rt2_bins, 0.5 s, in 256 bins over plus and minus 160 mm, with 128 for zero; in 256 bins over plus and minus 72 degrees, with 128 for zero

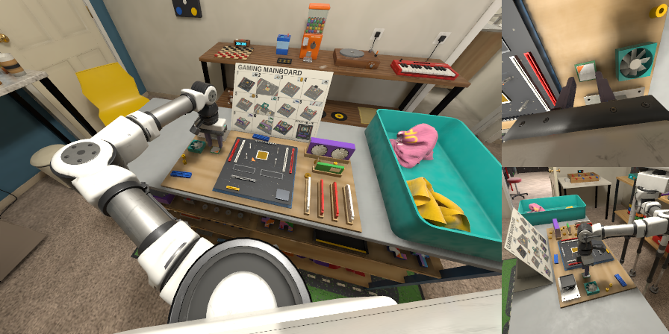R 791 84 875, 0 0 -100, 34 94 0, 37. Base. Camera 246 -9 1370, 63 -7 -77, -11 -99 0

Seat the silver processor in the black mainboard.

0 128 128 112 127 128 127 169 128 128 128
